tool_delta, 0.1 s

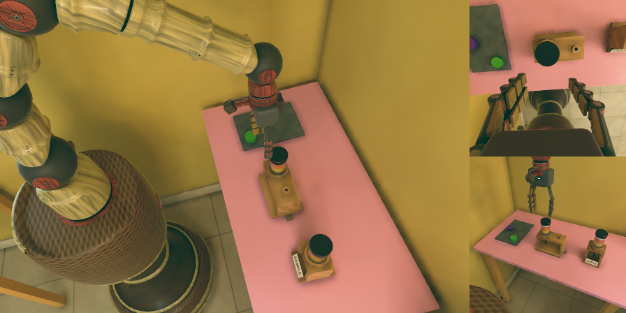R 13 753 514, 0 100 -1, 21 -1 -98, 74. Base. Camera 1035, -8 85 53, 100 9 0

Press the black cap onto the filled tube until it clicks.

R499501499
